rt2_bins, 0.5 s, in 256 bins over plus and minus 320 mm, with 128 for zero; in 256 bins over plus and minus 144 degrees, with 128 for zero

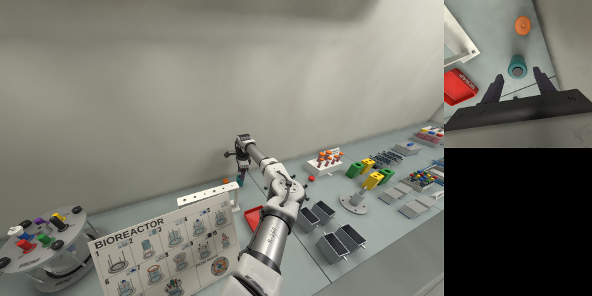R 803 -347 95, -1 0 -100, 97 -23 -1, 62. Base. Camera 253 -30 699, 78 -28 -56, -34 -94 0

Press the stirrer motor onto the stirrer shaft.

0 128 128 113 128 128 128 111 128 128 128
